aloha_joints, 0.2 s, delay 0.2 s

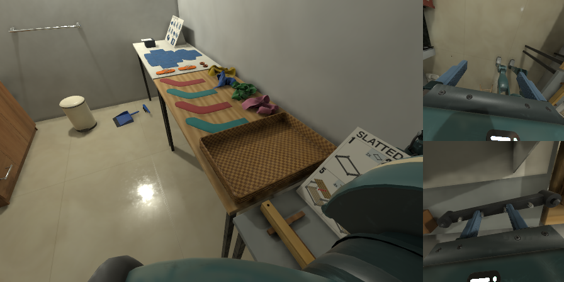R joints 44 99 -95 61 -53 52 32, 167 -739 886, 0 0 -100, 99 12 0, 57. L joints 117 68 -102 112 -76 98 -136, 399 318 1144, 0 0 -100, 0 -100 0, 110. Torso joints 474. Base. Camera 105 -36 1408, 67 -32 -67, -43 -90 0
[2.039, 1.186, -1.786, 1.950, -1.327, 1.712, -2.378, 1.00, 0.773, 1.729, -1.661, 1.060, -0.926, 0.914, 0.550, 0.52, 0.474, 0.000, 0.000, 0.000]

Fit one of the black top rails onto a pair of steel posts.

[2.041, 1.186, -1.785, 1.949, -1.325, 1.714, -2.378, 1.00, 0.859, 1.794, -1.361, 1.148, -1.215, 1.201, 0.646, 0.42, 0.472, 0.000, 0.000, 0.000]
